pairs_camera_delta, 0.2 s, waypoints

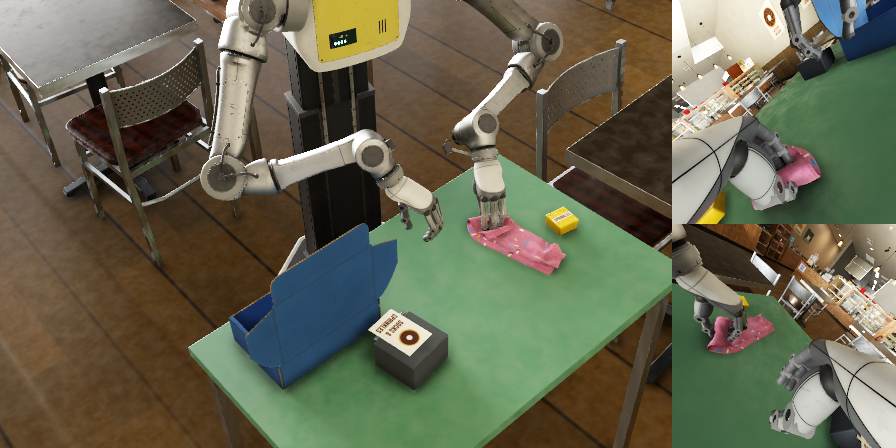R 195 7 2037, 7 72 69, 89 26 -37, 36, tips 14 25 134, 25 77 135, 7 77 135, -11 77 131. L 371 -9 2172, 10 84 54, -12 -53 84, 25, tips 15 -30 134, 25 -71 135, 7 -71 135, -11 -69 132. Base. Camera 1536, -8 -72 -69

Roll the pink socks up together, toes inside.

R: position x=+0 y=+0 z=+0 grip=-1 thumb thumb_x=+0 thumb_y=+0 thumb_z=+0 index index_x=+0 index_y=+0 index_z=+0 ring ring_x=+0 ring_y=+0 ring_z=-1 | L: position x=+1 y=+2 z=+3 rotation rx=+1.6 ry=-0.6 rz=-0.3 grip=-7 thumb thumb_x=+1 thumb_y=-4 thumb_z=+0 index index_x=+0 index_y=+5 index_z=+0 middle middle_x=+0 middle_y=+4 middle_z=+1 ring ring_x=+0 ring_y=+6 ring_z=-1 | base forward=+0 left=+0 turn_left=+0.0
